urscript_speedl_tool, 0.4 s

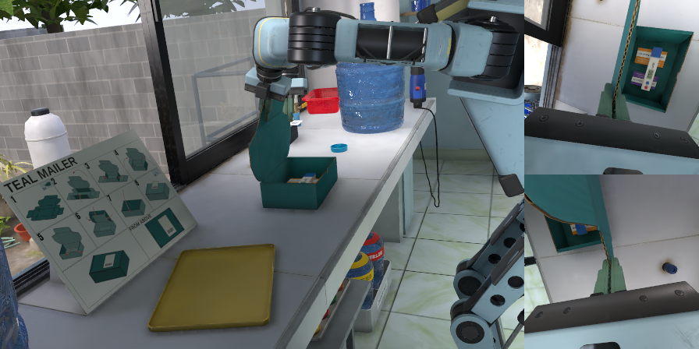R 44 336 1553, -11 96 -24, -94 -2 35, 2. L -25 275 1343, -19 90 39, 88 34 -33, 2. Base. Camera 524, -4 31 95, 99 11 0

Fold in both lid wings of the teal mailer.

speedl(in_tool([0.000, 0.000, 0.000, 0.00, 0.00, 0.00]), a=5) # right
rq_move(255) # right
speedl(in_tool([-0.001, 0.033, 0.007, 0.95, 0.02, 0.30]), a=5) # left
rq_move(254) # left
set_base([0.000, 0.000, 0.000])
